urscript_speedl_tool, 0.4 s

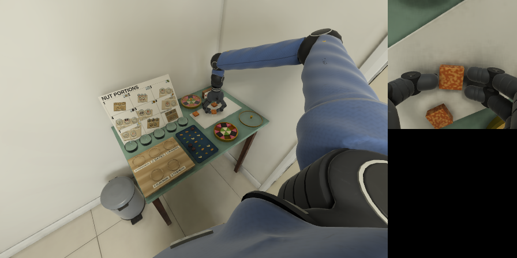R 139 718 822, 0 100 0, -100 0 -7, 38, tips 0 -31 159, 15 29 160, -15 29 160. Base. Camera 1536, 0 74 67, 100 0 0

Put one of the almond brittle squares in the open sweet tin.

speedl(in_tool([0.001, 0.000, -0.001, 0.00, 0.00, 0.00]), a=5)
rq_move(210)
set_thumb([0.000, 0.017, 0.000])
set_index([0.000, -0.012, 0.000])
set_middle([0.000, -0.013, 0.001])
set_base([0.000, 0.000, 0.000])
